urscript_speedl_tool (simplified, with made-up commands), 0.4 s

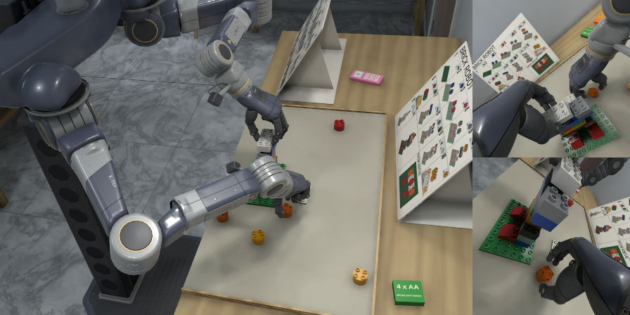R 38 936 857, 0 100 0, 50 0 87, 43, tips 15 18 124, 24 76 125, 6 76 125, -10 40 66, -21 39 59. L 0 801 963, 0 100 0, -97 0 26, 25, tips 15 -26 124, 23 -66 125, 5 -66 125, -10 -42 56, -22 -41 51. Base. Camera 976, -6 67 74, 100 9 0

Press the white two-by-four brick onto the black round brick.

right: speedl(in_tool([0.001, -0.001, 0.019, 0.00, 0.00, 0.00]), a=5)
right: rq_move(140)
right: set_thumb([0.000, 0.000, 0.000])
right: set_index([0.000, 0.000, 0.000])
right: set_middle([0.000, 0.000, 0.000])
right: set_ring([0.000, 0.000, 0.000])
right: set_little([0.000, 0.000, 0.000])
left: speedl(in_tool([-0.001, 0.003, 0.016, 0.00, 0.00, 0.00]), a=5)
left: rq_move(227)
left: set_thumb([0.000, 0.000, 0.000])
left: set_index([0.000, 0.000, 0.000])
left: set_middle([0.000, 0.000, 0.000])
left: set_ring([0.000, 0.000, 0.000])
left: set_little([0.000, 0.000, 0.000])
set_base([0.000, 0.000, 0.000])
